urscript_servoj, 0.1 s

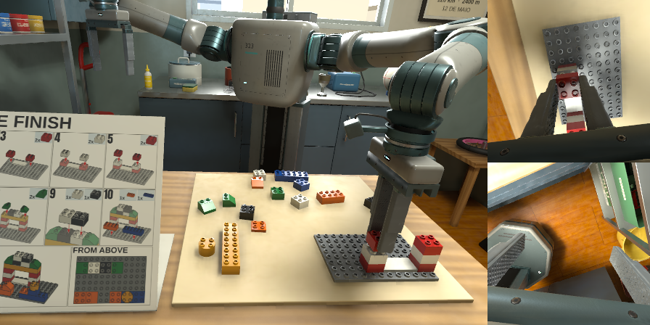R joints 127 63 -106 117 -68 98 -127, 484 -359 271, 0 0 -100, 0 -100 0, 128. L joints 102 51 -114 72 -78 79 -41, 689 475 80, 0 0 -100, -87 -49 0, 30. Torso joints 634. Base. Camera 1198 438 399, -84 -39 -39, -44 90 5
servoj([2.2084, 1.0956, -1.8520, 2.0364, -1.1880, 1.7027, -2.2161]) # right
rq_move(0) # right
servoj([1.7838, 0.8847, -1.9824, 1.2636, -1.3688, 1.3789, -0.7227]) # left
rq_move(195) # left
set_torso([0.634])
set_base([0.000, 0.000, 0.0000])

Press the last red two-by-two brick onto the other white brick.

servoj([1.7832, 0.8836, -1.9821, 1.2660, -1.3690, 1.3778, -0.7195]) # left
rq_move(219) # left
set_base([0.000, 0.000, 0.0001])
